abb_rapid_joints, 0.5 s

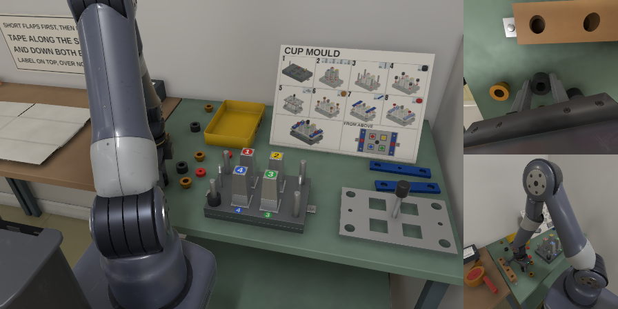R joints -22 37 110 0 33 97, 389 132 16, 0 0 -100, 97 26 0, 34. Torso joints 526. Base. Camera -297 -297 681, 76 24 -61, 27 -96 -5
MoveAbsJ [-21.9,37.4,109.7,-0.3,33.0,97.4], vmax, fine, tool0;
g_MoveTo 33.7;
Set_torso [526.2];
Set_base [0.0,0.0,0.0];

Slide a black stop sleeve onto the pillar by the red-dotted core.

MoveAbsJ [-21.1,33.5,109.5,-0.3,37.3,96.5], vmax, fine, tool0;
g_MoveTo 0.3;
